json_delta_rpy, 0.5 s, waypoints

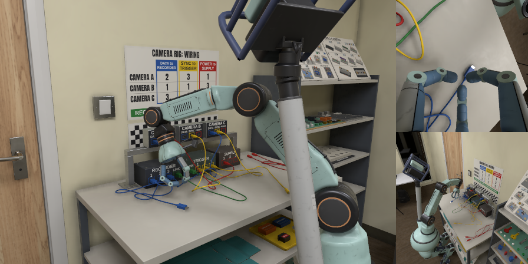R 396 213 919, -45 -11 -89, -45 89 12, 19, tips 0 -17 133, 15 8 133, -15 9 132. Base. Camera -403 773 1296, 77 -61 -20, -62 -79 0

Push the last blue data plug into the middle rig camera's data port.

{"arm": {"position": {"x": -14.6, "y": 21.0, "z": -31.4}, "rotation": {"roll": 6.9, "pitch": 6.8, "yaw": 16.9}, "thumb": {"thumb_x": 0.0, "thumb_y": 0.2, "thumb_z": 0.2}, "index": {"index_x": -0.3, "index_y": -0.1, "index_z": 0.1}, "middle": {"middle_x": 0.4, "middle_y": -0.5, "middle_z": 0.3}}}
